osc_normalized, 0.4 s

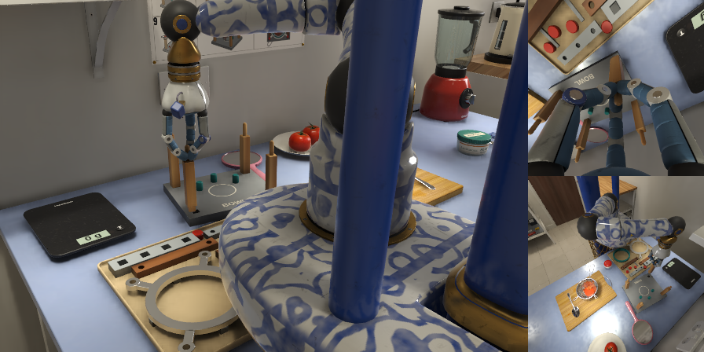R 475 10 165, 0 0 -100, 95 33 0, 2, tips 0 -6 145, 8 4 146, -11 6 146. Base. Camera -299 485 526, 69 -60 -42, -65 -76 1

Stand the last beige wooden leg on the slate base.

[0.065, -0.098, -0.026, -0.005, 0.000, -0.034, 0.79, 0.000, 0.000, 0.000, 0.000, 0.000, 0.000, 0.000, 0.000, 0.000, 0.000, 0.000, 0.000]
